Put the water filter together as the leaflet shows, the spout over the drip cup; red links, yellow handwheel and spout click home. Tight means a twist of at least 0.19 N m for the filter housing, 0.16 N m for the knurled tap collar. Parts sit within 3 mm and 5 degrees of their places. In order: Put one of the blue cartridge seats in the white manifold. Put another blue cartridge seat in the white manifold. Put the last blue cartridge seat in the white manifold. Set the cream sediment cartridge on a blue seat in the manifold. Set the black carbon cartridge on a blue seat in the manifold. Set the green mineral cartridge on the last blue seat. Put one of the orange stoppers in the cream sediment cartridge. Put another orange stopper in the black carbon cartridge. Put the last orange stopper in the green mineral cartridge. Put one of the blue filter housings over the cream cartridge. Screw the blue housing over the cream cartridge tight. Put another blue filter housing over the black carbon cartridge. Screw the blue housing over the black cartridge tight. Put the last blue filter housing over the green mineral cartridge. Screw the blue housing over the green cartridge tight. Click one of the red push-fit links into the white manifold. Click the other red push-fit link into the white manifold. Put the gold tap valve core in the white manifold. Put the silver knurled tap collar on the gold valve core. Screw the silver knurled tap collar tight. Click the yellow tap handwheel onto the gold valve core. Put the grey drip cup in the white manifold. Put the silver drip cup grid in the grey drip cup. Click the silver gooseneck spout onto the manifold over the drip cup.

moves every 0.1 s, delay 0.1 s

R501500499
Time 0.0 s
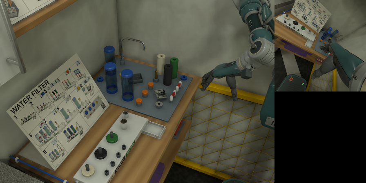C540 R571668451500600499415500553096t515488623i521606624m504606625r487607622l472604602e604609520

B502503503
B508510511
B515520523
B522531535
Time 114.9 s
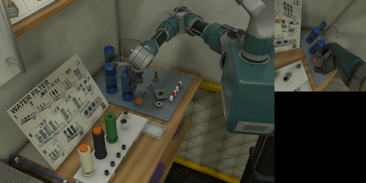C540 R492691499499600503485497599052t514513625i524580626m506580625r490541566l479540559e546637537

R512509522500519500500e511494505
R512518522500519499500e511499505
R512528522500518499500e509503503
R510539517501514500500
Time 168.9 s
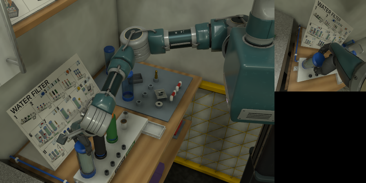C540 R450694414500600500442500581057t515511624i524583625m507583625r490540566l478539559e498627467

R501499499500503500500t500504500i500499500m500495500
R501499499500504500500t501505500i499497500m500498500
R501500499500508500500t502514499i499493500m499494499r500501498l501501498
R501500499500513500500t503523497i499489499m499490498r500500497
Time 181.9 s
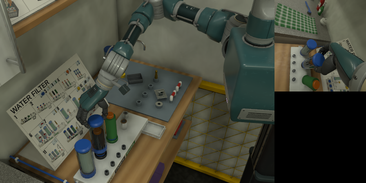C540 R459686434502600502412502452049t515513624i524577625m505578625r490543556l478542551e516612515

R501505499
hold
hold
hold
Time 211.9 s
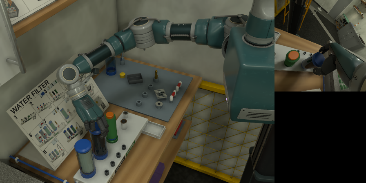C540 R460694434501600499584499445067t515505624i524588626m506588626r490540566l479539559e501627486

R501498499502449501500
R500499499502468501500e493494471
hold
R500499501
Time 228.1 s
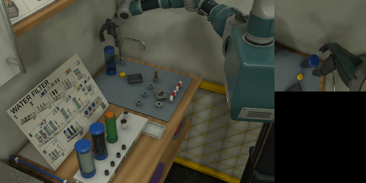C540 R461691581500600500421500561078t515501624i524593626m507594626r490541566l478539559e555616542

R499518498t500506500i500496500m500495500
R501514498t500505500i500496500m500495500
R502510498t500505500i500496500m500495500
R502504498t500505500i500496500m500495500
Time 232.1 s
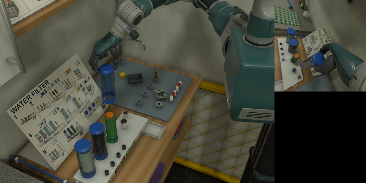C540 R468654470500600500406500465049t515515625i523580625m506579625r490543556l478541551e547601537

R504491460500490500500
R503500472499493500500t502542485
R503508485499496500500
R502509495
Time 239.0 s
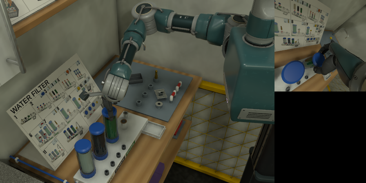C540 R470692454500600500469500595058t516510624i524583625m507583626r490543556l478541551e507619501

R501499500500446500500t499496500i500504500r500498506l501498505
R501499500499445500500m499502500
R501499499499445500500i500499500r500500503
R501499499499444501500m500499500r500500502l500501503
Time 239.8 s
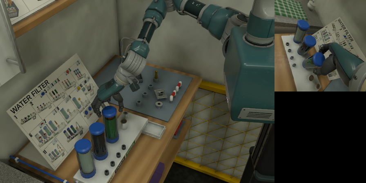C540 R470692455500600501407501462067t515505624i524588625m507588626r490540565l478539559e530606528

R500499498499465500500
R500498499499472501500
R500498500499480501500
R499499501500485501500e493486490
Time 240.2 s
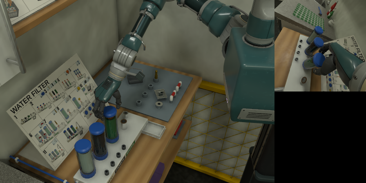C540 R470692454500600500429500429067t515505624i524588625m507588626r490540566l478539559e528596524

R499499499500486501500
R502501498500484500500
R503500499500484500500
R502499499500484500500e508535513
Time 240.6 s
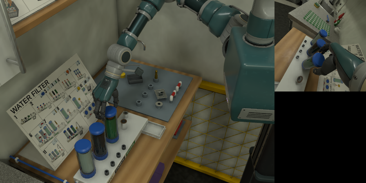C540 R469692455500600500446500416067t515505624i524588625m507588626r490540566l478539559e528597524

R501499497501476500500e506542510
R501500498500466500500
R501500499500458500500e490538492
R500500498500451501500
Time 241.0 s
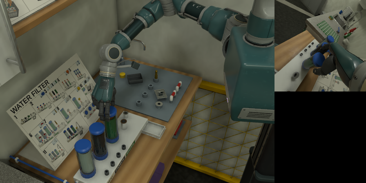C540 R470692455500600500482500402067t515505624i524588625m507588626r490540566l478539559e529613528

R501501498500446501500e470518472
R501500498500444500500
R501499498500444500500e464504460
R501499498501444500500
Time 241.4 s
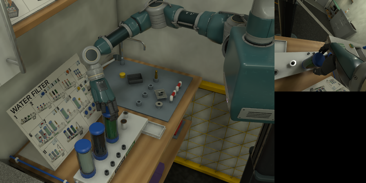C540 R470692454500600499564499423067t515505624i524588625m507588626r490540566l478539559e516622514

R501499499501444501500e471495459
R501500499502444501500e474491459
R501499499502449501500
R500499499502469500500
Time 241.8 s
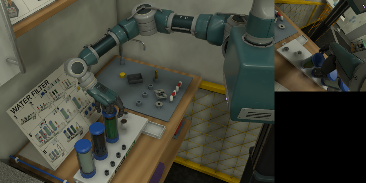C540 R470692454500600499600500491067t515505624i524588625m507588626r490540566l478539559e506619499

R500499500502489500500
R501500501501498501500
R501500500
hold
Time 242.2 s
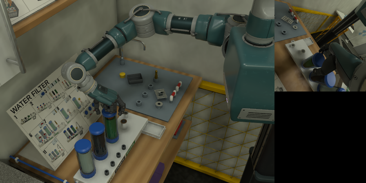C540 R470692454500600499600500501067t515505624i524588625m507588626r490540566l478539559e505619497

Rt500503500i500497500m500497500
R501500499501501500500t500505500i500495500m500495500
R501500499501502500500t500505500i500495500m500495500
R501499499500503500500t500505500i500495500m500495500
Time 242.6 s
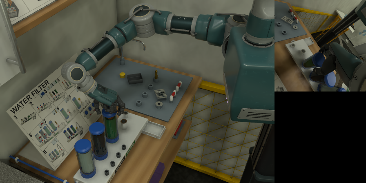C540 R470692454500600500600500500059t515509624i524583625m507583626r490540566l478539559e505619497

R501499499500503500500t500504500i500495500m500495500
R501500499500503500500t500504500i500495500m500494500
R501500499500504500500t500499500i500499500m500499499
R501499499500508500500t500508500i500497500m499496499r500500499e501498503
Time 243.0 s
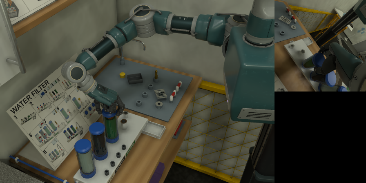C540 R470692454500600500600500496054t515512624i524580625m507581626r490540566l478539559e505619497

R500500499500515500500t501516498i499493499m499493498r500500497l501500497
R500500499500531500500t502521497i499490499m499490498
R501500499500546500500r500500497e519503530
R501499500500554500500t501520497i499488499m500488498r500500497l501500498
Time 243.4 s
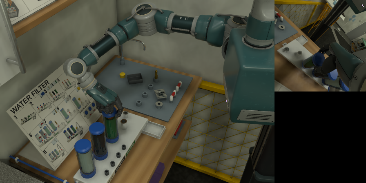C540 R469692454500600500593500464051t515514624i524580625m506580625r490540563l479539557e507620501

R501499499500555500500l500500498e529499539
R501499499500555500500r500500497l500500498
R501500500500556501500l500500498e535494538
R501500500500556501500r500501497l500501498
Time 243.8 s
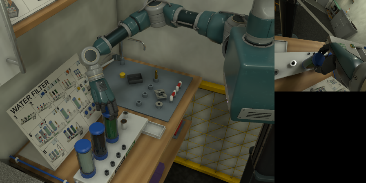C540 R470692454501600501539500408051t515514625i525580626m506580626r490540560l479539554e518620517

R501499500499553500500e530485527
R501499499499544500500
R501499499500535501500t503520496r500501499l500501498e510474507
R501500499501531501500
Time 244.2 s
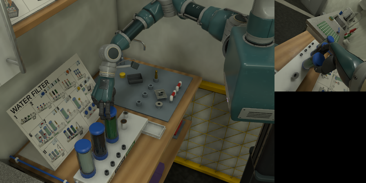C540 R470692455500600500465500406051t515514624i525580626m506580626r490541557l478541552e530611528

R501500499501528500500
R501499499500525500500i498488498r499501499
R502499499500523499500e501490499
R502499498500522499500e506511506
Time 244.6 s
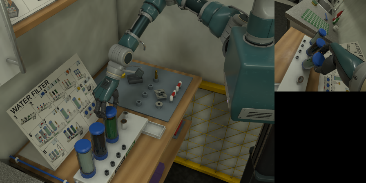C540 R469692455500600500433500425051t516514624i524579625m506579626r490542556l478541551e530601527

R502499499500522500500e509525510
R502499499500525500500e510532511
R502500499501534500500
R502499499501543500500
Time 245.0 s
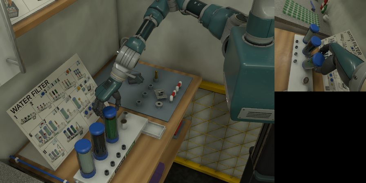C540 R469692455500600500410500456051t515514624i524580625m506579626r490542556l478541551e533613530

R501499499501550500500
R501499498501554499500e472517478
R501499498501556499500
R501499498501556499500e464513464
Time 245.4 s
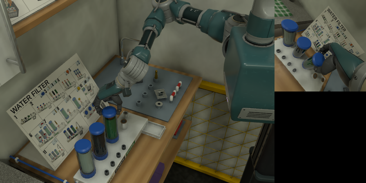C540 R469692455500600499404500530051t516514624i524579625m506579626r490542556l478541551e523621522

R501499498501556499500t501521497i498489499r500501499l500501500
R501499498501556499500e471515462
R502500498501556499500e472499462
R502500498501553499500e474482464
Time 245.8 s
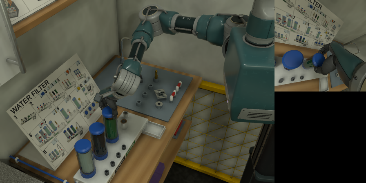C540 R469693454499600499446500584051t515513624i524579625m506579625r490543556l478542551e514626511

R502499498501535498500e483484475
R502499498501515498500
hold
hold
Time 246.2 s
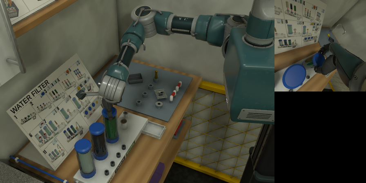C540 R470693454500600500485500599051t515513624i524579626m506579626r490543556l478542551e506621500

hold
hold
R501499498499499500500t501512499i499494499m501494499
R501499498499498500500t500501500i500499500m500499500
R501499498500497500500t500499500i500501500m500501500
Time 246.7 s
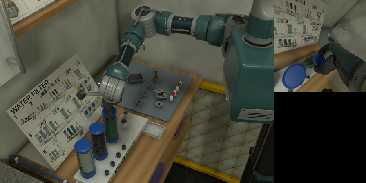C540 R470692454500600500484500599052t515513624i524580626m506579626r490543556l478542551e506621500

R501499498500497500500t500499500i500501500m500501500
R501499498500494500500t499498500i500502500m500502500
R501500499500487500500t499497500i500502500m500502500
R501500499500471500500t500493500i500507500m500507500r500499502l500499501e508487516
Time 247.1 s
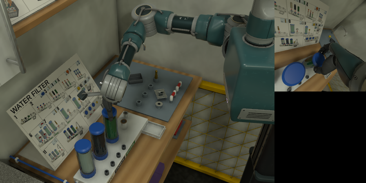C540 R470692454500600500473500596057t515510625i524583626m506582626r490543556l478542551e507620501

R501500500500455501500t500495500i500506500r500498506l501498505
R501499500500446501500i500503500r500499505l501497505e521481532
R502499500500444500500r500499503l501499505
R501499499500444500500m501500500r500500502l500500503e532484539
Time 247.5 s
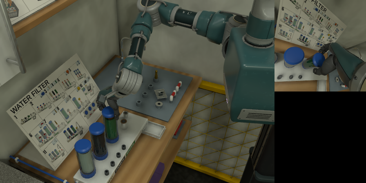C540 R469692454500600500416500555068t515505625i524588626m506588626r490541561l478539556e515613513

R501499499499444500500r500500502l500500503
R500499499499444500500r500500502e535486533
R501500499499446501500r500500502
R501499499499451501500t500501500r500500502l501500501e518479512
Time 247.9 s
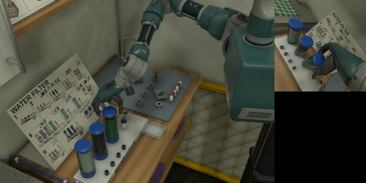C540 R470693455501600501401501487068t515505625i524588626m507588626r490541563l478539559e525609524

R501499499499457500500r500500502
R500499498498463500500e492458484
R499499498498474501500r500499501
R498498500500484501500e490473482
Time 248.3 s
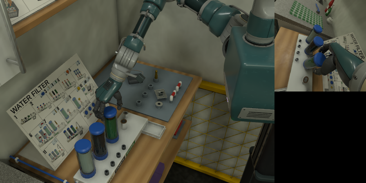C540 R470693454501600500426500433067t515506624i524588626m507588626r490541565l479539559e528597524

R499499501501488500500e495491492
R500500500500488501500e501506503
R501500498500488501500
R502500497500487500500
